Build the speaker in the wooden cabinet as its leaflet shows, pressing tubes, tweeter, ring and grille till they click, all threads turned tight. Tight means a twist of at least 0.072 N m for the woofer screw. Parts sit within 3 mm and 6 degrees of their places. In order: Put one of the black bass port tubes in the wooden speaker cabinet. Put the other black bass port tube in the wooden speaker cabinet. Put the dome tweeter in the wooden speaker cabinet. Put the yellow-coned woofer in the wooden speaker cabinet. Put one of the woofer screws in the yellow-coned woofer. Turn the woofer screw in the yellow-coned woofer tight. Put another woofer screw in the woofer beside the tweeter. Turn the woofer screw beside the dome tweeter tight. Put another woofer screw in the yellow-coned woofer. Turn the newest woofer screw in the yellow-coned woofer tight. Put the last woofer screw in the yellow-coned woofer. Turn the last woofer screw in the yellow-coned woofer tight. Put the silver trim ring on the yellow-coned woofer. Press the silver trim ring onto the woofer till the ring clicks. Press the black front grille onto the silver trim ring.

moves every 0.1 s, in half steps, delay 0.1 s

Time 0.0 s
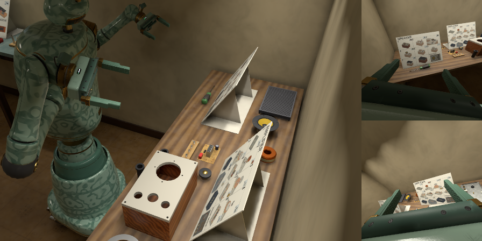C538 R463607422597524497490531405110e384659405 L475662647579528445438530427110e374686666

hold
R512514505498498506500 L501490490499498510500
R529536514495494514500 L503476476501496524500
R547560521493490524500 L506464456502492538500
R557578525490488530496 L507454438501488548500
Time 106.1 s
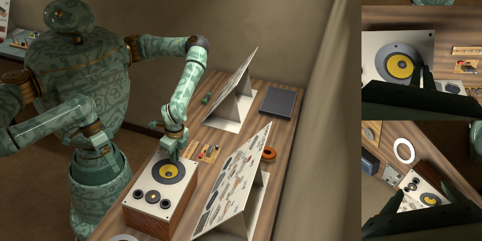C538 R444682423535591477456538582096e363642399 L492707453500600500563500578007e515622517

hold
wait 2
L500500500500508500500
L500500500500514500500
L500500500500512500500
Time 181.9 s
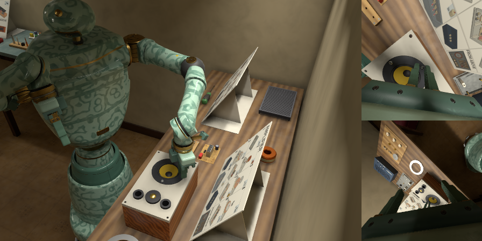C538 R414650418529591469457541581096e338624404 L499707435499600500531500405015e511639507

hold
L500498500500500500485
hold
hold
hold
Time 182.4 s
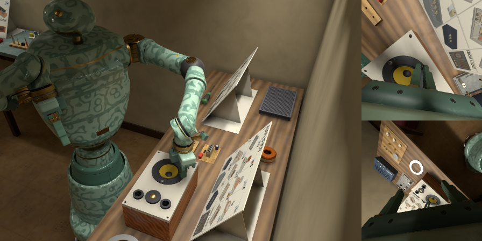C538 R414650418529591469457541581096e338624404 L499707435499600500531500405008e511639506

L498498502500508500500
L498498500500548500500
L498498500498592500500
L498498500498610500500
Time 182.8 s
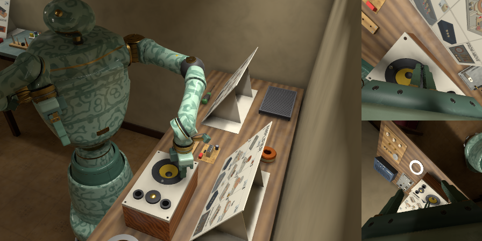C538 R414650418529591469457541581096e338624404 L499707435499600500495500400008e511638506

L498498500498612498500
L498498500498612498500
L498498500498612500500
L498498500500614500500
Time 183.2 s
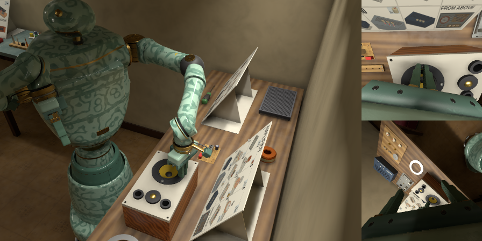C538 R414650418529591469457541581096e338624404 L499707435499600500421500439008e510636506

L498498500498614500500
L498498500498612500500
L498498500498612500500
L498498500498612500500
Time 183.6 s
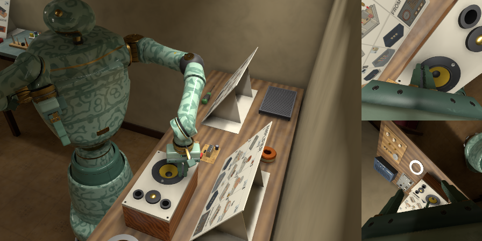C538 R414650418529591469457541581096e338624404 L499707435499600500402499520008e510635506

L498498500498614500500
L498498500498614500500
L498498500498612500500
L498498500498612498500
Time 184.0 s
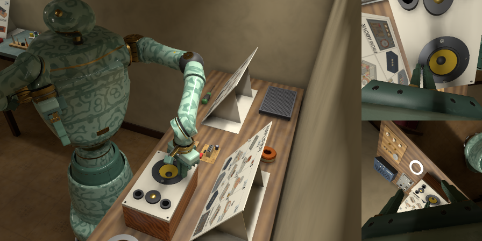C538 R414650418529591469457541581096e338624404 L499707435499600500452500588008e509633506

L498498500498614498500
L500498500500614500500
L502498500500606500500
L502498498498566498500
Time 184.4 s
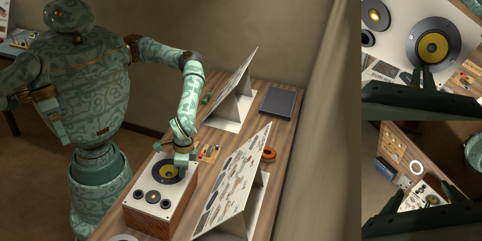C538 R414650419529591469457541581096e338624404 L499707435499600500533500594008e509632505

L500498498498522498510
L500498498500504500507
L500498500500500500482
hold
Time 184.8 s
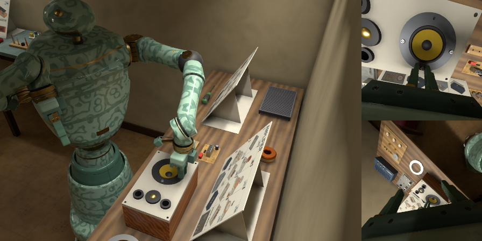C538 R414650418529591469457541581096e338624404 L499707435499600500543500590007e509632505

hold
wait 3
L498500500500508500500
L498500500500514500500
L498500500500518500500
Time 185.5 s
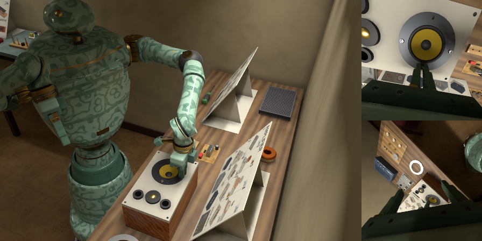C538 R414650418529591469457541581096e338624404 L499707435499600500546500589007e509632505

L498500500500518500500
L500500500500514500500
L500500500500508500500
L500500500500506500500
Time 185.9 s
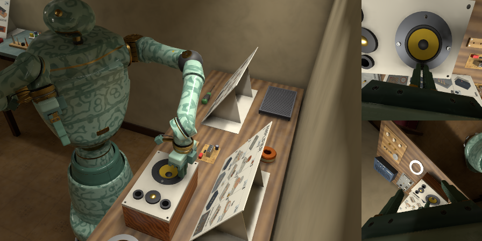C538 R414650418529591469457541581096e338624404 L499707435499600500556500583007e509632505

L500500500498506500500
L498500500498506500500
L500500500500508500500
L500500500500512500500
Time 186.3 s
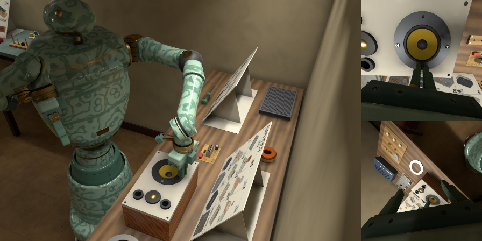C538 R414650418529591469457541581096e338624404 L499707435499600500560500580007e509632505

L500500500500514500500
L500500500500512500500
L500500500500510500500
L498500500500508500500
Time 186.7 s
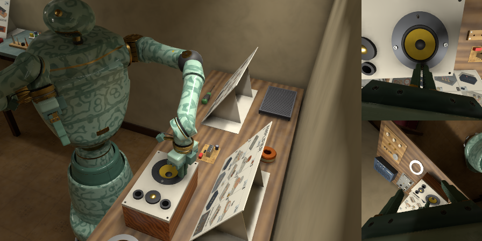C538 R414650418529591469457541581096e338624404 L499707435499600500567500574007e509632505

L498500500500506500500
L498500500500506500500
L500500500498506500500
L500498500500500500500
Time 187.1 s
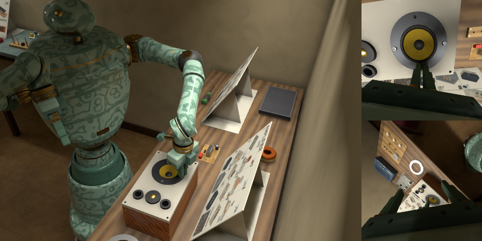C538 R414650418529591469457541581096e338624404 L499707435499600500570500571007e509632505

hold
hold
hold
hold
L500498500500500500511
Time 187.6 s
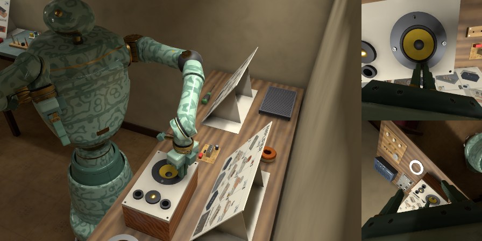C538 R414650418529591469457541581096e338624404 L499707435499600501570500571007e508632505

hold
hold
L499486510500492500500
L503466526498480500500
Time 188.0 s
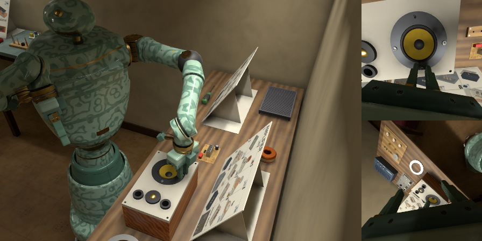C538 R414650418529591469457541581096e338624404 L499706436499600501568500573018e509631505

L509466553498458500500
L516484583500432500500
L521498601502418502500
L520500605502414502500
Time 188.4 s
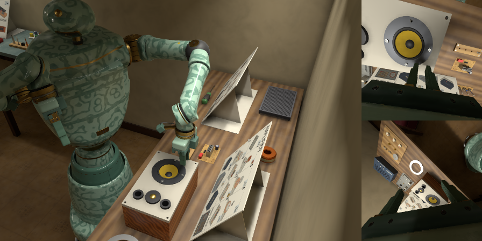C538 R414650418529591470457541581096e338624404 L502701452500600500529500596018e518626521

L520500605500414502500
L520502605500414502500
L520502605502414502500
L520502605502414502500
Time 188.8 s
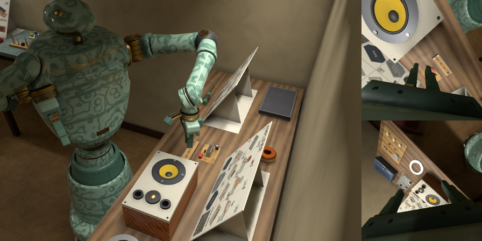C538 R414650418529591470457541581096e338624404 L507701474500600499465501594018e526626543

L519516603502414500500
L517534597502414500500
L517550591502414502500
L517558589502414502500
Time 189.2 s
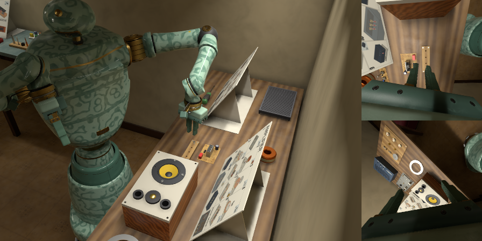C538 R414650418529591470457541581096e338624404 L511708495500600499415501552018e528633565

L516566577502416500500
L513572563502416500500
L508574540502432500500
L505572516502458500500
